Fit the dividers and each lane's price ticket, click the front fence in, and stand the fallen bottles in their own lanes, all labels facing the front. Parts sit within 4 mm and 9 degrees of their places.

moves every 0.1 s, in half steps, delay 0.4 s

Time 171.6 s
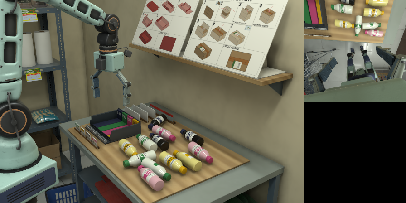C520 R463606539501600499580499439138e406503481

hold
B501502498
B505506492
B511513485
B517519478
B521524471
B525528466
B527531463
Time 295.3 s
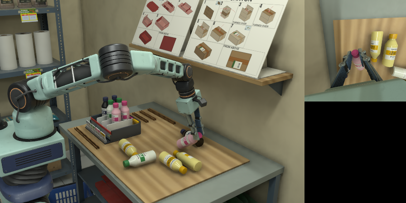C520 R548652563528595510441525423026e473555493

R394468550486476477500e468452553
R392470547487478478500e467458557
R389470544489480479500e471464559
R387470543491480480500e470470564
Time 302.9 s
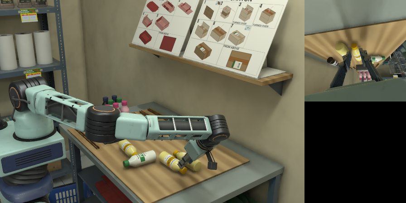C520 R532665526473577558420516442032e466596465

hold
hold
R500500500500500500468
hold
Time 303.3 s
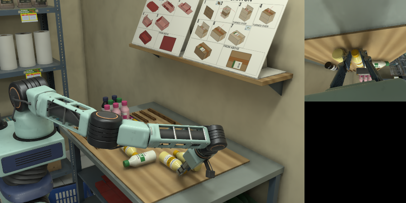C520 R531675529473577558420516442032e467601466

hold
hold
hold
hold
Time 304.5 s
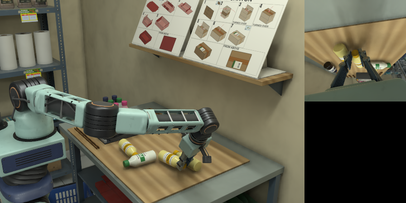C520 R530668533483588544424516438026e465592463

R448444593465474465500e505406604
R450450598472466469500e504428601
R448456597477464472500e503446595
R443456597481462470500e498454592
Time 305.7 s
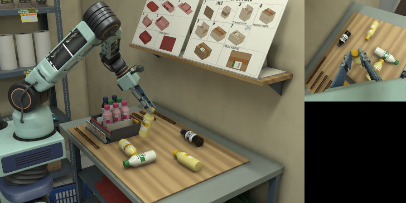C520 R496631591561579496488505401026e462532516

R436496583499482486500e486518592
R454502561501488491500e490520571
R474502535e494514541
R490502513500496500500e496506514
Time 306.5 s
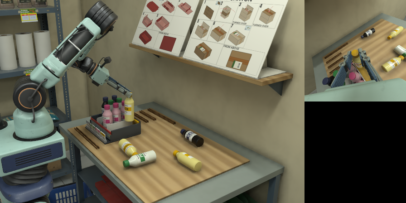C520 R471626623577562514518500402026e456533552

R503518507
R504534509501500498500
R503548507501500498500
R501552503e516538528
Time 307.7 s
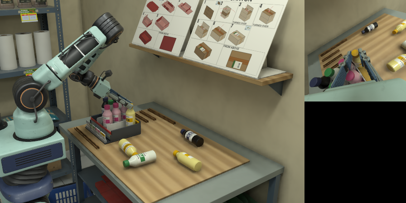C520 R471642625578560515519501402026e460543561

R500500500500500500500
hold
hold
hold
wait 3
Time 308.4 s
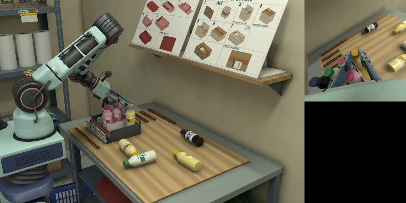C520 R471642625579560516519501402026e460544562

hold
R500500500500500500510
R500500500500500500506
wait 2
R498496499
R490478497499500502500
R486458496502504501500
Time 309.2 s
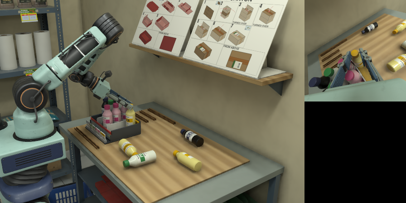C520 R471642625579560515519501402035e460544562

R492440490511522502500
R504436482518544504500e487476487
R525454466529562506500e502492485
R543478453539572505500e513502482
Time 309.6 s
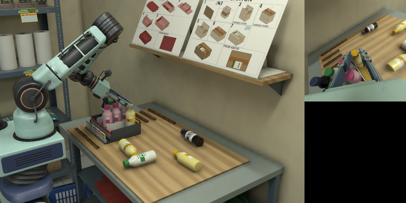C520 R470640625578560515519500402032e459542561

R555494444545576504500e520506475
R556500443546576502500e523506467
R555502444547574500500e522504460
R554500446550574498500e519500453
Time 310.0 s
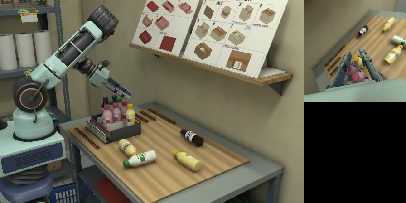C520 R472628620579561501490515402032e457537558

R553500448551572496500e518498448
R551502447552572492500e514496446
R550500449552570487500e512496446
R551500451552570485500
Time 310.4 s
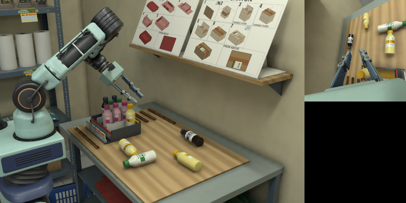C520 R484627608572567480440544433032e462538550

R551502451551570482500
R550506453550570479500e505498454
R545514457550570476500e508504463
R541526459549570474500e511510474
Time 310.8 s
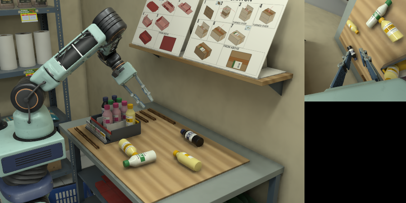C520 R495627597562573472422563494032e465537538

R535540465545570472500e515520491
R531550468542572469500e521530504
R531558472539574467500e527540517
R528562473535574465500e530548523
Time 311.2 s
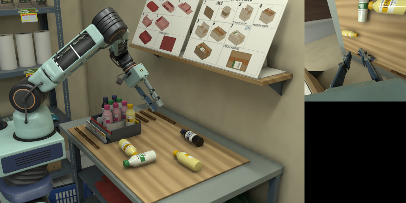C520 R506629586557576469446563556032e466537528

R527568472532574466500e531558526
R528570470531576465500e529562525
R529568471528574466500e527564526
R526562473525568471500e524562519
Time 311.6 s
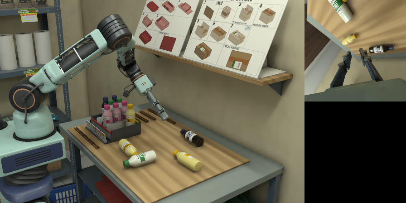C520 R513639579556574463500545589032e471543528

R520548479518554478500
R514532485512536484500
R506514494507516493500
hold
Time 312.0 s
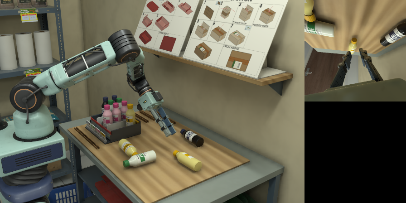C520 R519652573552570451552520583032e477557534

R500498500500500500500
hold
hold
R503522495500500500510
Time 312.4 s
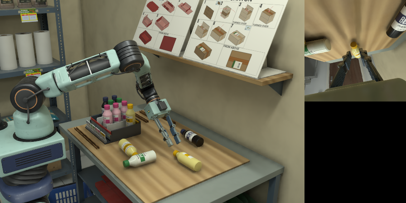C520 R523662569543570443580501561032e480565537

R507544488
R509552485
R509546485
R506528490
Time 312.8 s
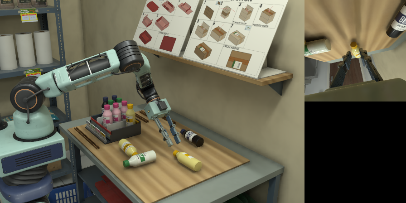C520 R523662569543570443580501560032e480564537

hold
R500500500
hold
R500500500500500500460
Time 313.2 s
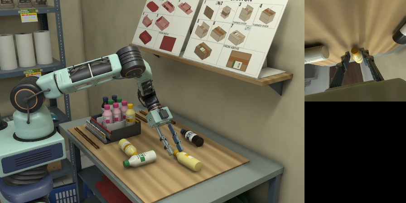C520 R524672566543570442580501560042e482570537

R500500500500500500460
R500500500500500500461
hold
hold
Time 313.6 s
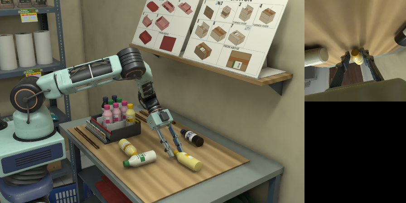C520 R525673566543570443580500560042e482571537

hold
R498500499500498500500
R495496490493488507500
R489492479482476517500e500492488
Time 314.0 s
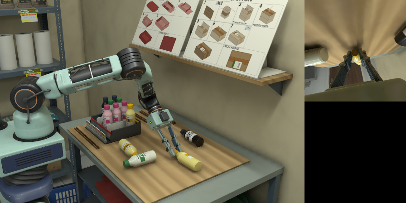C520 R525673566543570443580500560026e482571537

R482486464470462526500
R475482452460450534500
R473478444453442542500
R472478446452440544500
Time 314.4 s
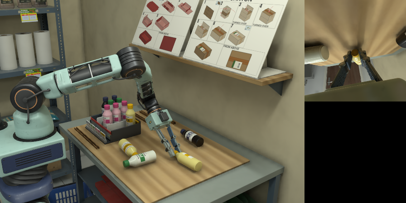C520 R524672564544569443575506565026e482570536

R471480445453440542500e489462477
R473478444453440542500
R482474445453440542500
R492468448452440544500
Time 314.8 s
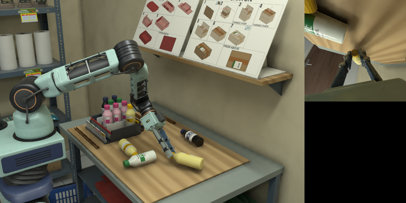C520 R519669554548565441538545581026e480564532

R506460455453442542500
R519452458453440542500e466440468
R528448466454440540500
R530448481454440540500
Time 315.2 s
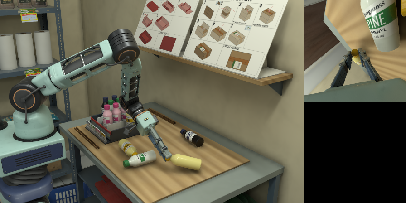C520 R514664542555561443483575564026e477554526

R509444515455442538500
R480442551459446536500
R460442581461450533500e460456532
R448450593467458527500e470470538
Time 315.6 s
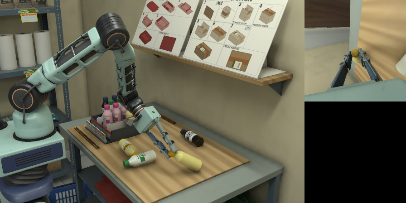C520 R517655534560561448442578525026e469540520

R443456597472464523500e474476543
R439460601475466522500e477482545
R438464598478470521500e483490543
R438466598479472520500e488496547
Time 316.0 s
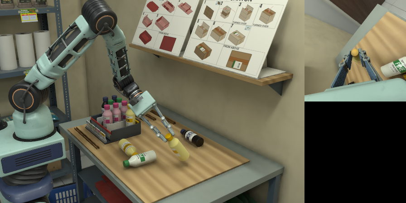C520 R513641546562563454422554469026e459529523

R439468601480472518500e491502549
R437470600481474516500e494506552
R435474599482476517500e496512556
R431478601483478516500e497518562
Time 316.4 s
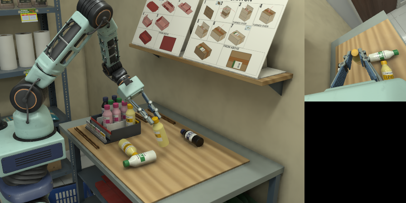C520 R500632567562566457425532442026e454525532

R430486596488482512500
R424492594489484510500
R420498592491488506500
R424502587495492504500e485536575
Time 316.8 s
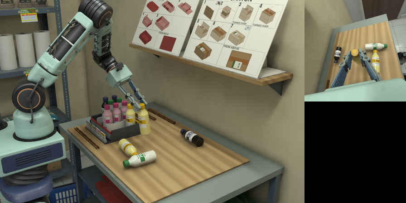C520 R488627587561568459434515427026e453527545

R442504565498494503500
R460504543498496503500
R479502522
hold
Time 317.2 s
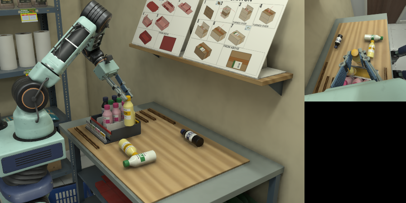C520 R469625610560569460443503418026e450533562

hold
hold
hold
hold
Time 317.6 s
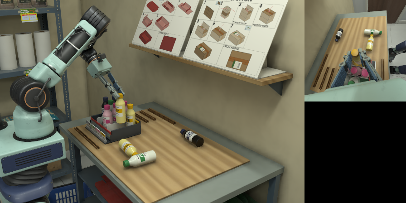C520 R461626619560570460444500417026e447538572

R501512505502496501500
R503528511502494501500
R504544509
R502552504
R502548501
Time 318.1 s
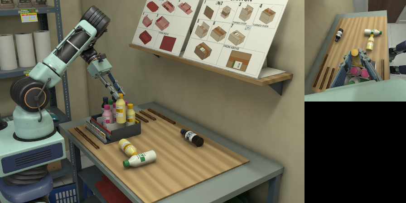C520 R462626618560570461444501417026e447538572

R500540500
R499530502
R500522500e510516503
hold
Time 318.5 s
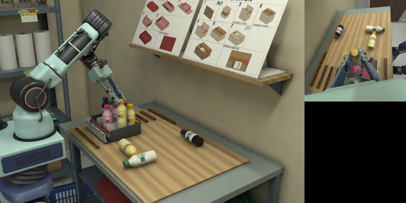C520 R462635620561570462447501415026e448543575

hold
R500504500502500501510
R500504500502500501506
hold
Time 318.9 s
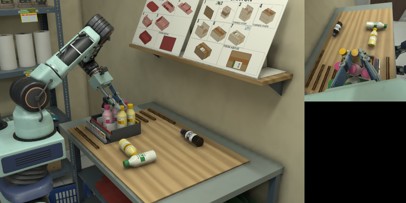C520 R462642620561570463447501415026e450547577

hold
R500496500
R493478503
R488456504499502502500
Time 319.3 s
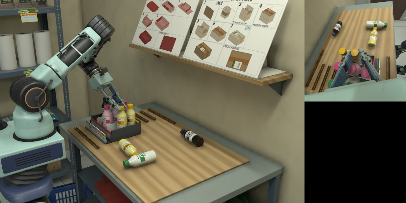C520 R462642620561571463447502415032e450547577

R487432502501514505500
R493418489507530511500
R502418459514550520500
R509428428518568528500e532454405
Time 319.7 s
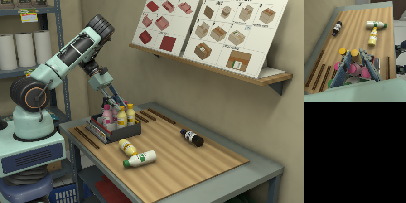C520 R462642620560571463447502415032e450546576

R515456402523572528500e539456379
R518482387524572526500
R516498381526566523500
R517502384526564518500
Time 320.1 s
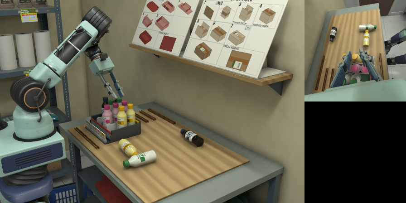C520 R460624617545578456429501429032e449537568

R517502388527562514500e462452359
R517502400526558511500e445456375
R515512406527556509500
R516530409529556506500
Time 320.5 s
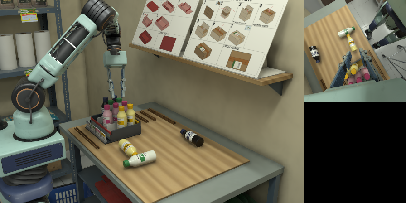C520 R464619594505591460404493473032e455527538

R518546413529558502500
R516570421532562498500e468526373
R515590429531562495500e489564348
R516600435531562491500e479570358
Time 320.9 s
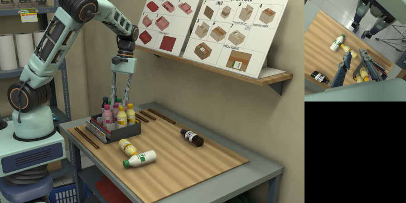C520 R467620571483597484402486515032e444517509

R513602440530560485500e458546400
R510598445525556482500e455520442
R512588449522550483500e471506475
R511566460517538487500e488496497
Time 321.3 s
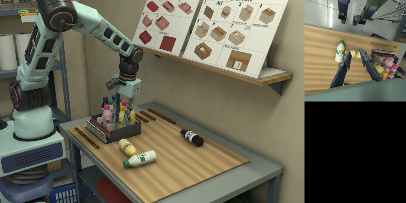C520 R470632555482598512415479548032e436523481

R508542472511526490500e501492510
R503518488e503490514
R500504496498504499500e503492511
Re502494508
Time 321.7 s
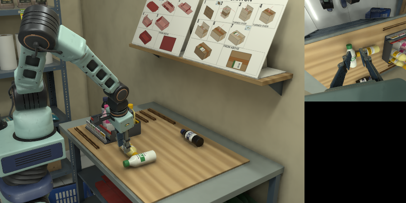C520 R472656542505592539443471577032e429531465

R501500498498500499500
hold
hold
R499522509
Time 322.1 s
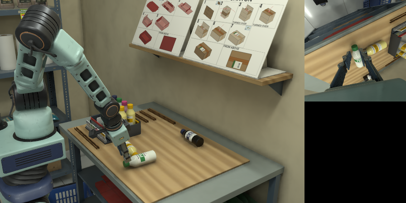C520 R473662538514589543451469582032e429530465

R498542515
R500550519
R500544516
R501526510
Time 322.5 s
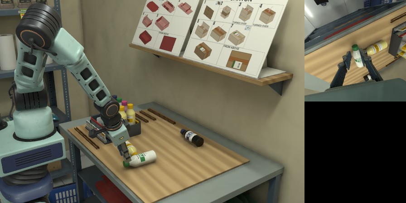C520 R473662538515590542451470582032e429529466

R502506501498502499500
R501498498
hold
hold
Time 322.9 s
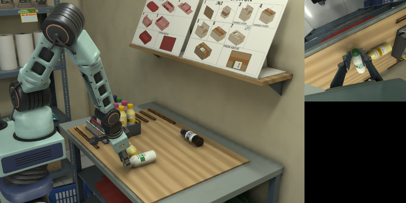C520 R473671541514589542451469582032e444530478

R500500500500500500468
hold
hold
hold
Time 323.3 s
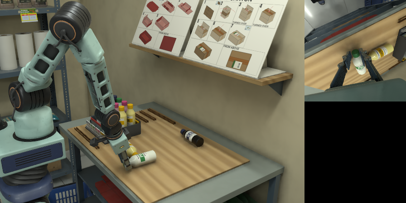C520 R473672542515590542452470582032e446529482

hold
hold
R502500501500498500500
R517496503500492500500
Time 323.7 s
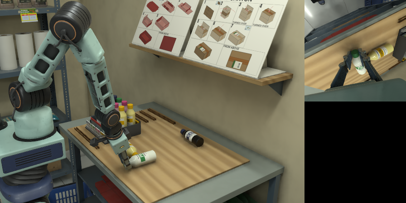C520 R473672542515590542452470582027e446529482

R538490507500484500500
R567492513500468500500e495598385
R590494517501454498500e517632391
R597496517504450498500e538632434
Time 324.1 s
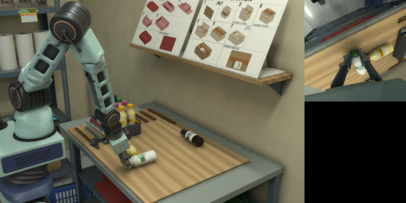C520 R473672542515590542451470582026e446529482

R590500517504450498500
R569506514502464497500
R544510508500482496500
R521508504500494496500
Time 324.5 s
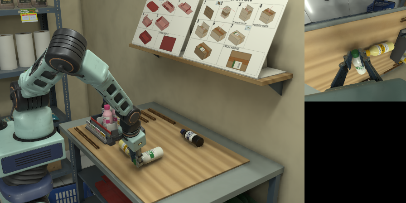C520 R486671544503590543434470568026e447549461

hold
R501500498500500500500
R498500499
R500502500500500500516
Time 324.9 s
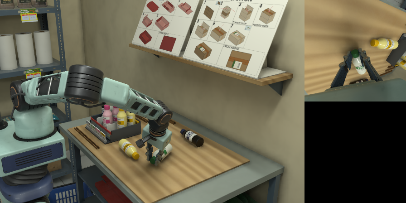C520 R502673548491590543418469547026e456566460

hold
hold
hold
hold
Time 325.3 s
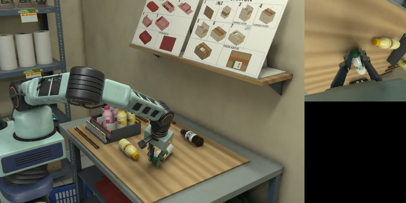C520 R503673548492590544417470547026e457567460

R498500499505502489500
R497502498510506476500
R496502495518508459500
R496504495523508446500
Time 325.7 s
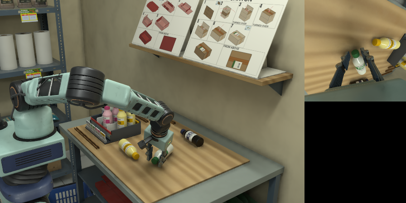C520 R503673548492590543417470547042e457567460

R493504500524506449500
R489500507520502463500e528406580
R495496504512500477500e534430579
R505494496505502489500
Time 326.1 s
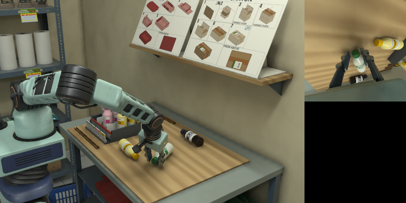C520 R502674547509586550414481548042e450564455

hold
hold
hold
hold
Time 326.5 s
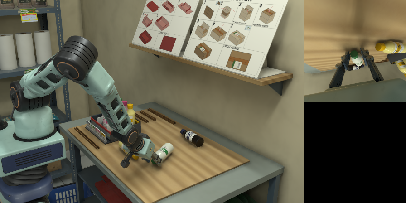C520 R500674548534572561412500548042e452549466

R500500500500500500460
R500500500500500500460
R500500500500500500460
hold
